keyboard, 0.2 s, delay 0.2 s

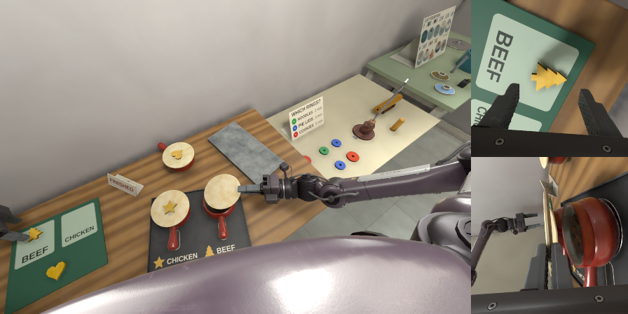R 22 570 253, -98 20 5, 20 98 -3, 4. L -692 623 142, 0 100 0, -74 0 68, 67. Base. Camera 690, 0 83 56, 100 0 0

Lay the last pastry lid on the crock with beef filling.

R> a1 s1 x4
